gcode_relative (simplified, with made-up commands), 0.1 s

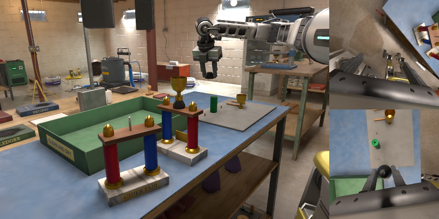R 331 -539 1072, -13 -32 -94, -93 38 0, 39. L 395 289 1262, 0 0 -100, 0 -100 0, 110. Base. Camera 316 516 1245, 19 -93 -30, -98 -19 -3

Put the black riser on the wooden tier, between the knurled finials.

T1 G91 G1 X11.8 Y19.3 Z9.0 A0.1 B0.3 C0.5 S28.9
